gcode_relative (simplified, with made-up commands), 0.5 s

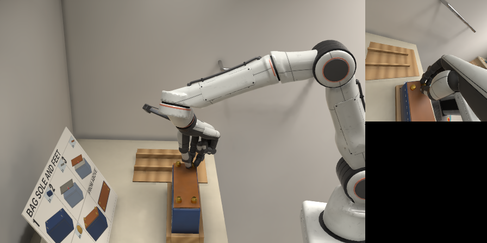R 557 -93 141, 3 -1 -100, -46 -89 0, 4, tips 22 54 176, 34 78 178, 9 81 177, -14 57 85, -30 57 76. Base. Camera 431 1059 862, 12 -89 -45, -99 -16 4

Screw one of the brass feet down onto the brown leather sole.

G91 G1 X0.5 Y-1.0 Z3.2 A-0.1 B0.1 C-11.3 S6.7
M100 (thumb) 0.0 -7.6 2.1
M100 (index) 1.2 4.9 1.2
M100 (middle) 0.1 5.2 1.7
M100 (ring) 1.0 -1.4 1.6
M100 (little) -0.4 -0.2 -0.3
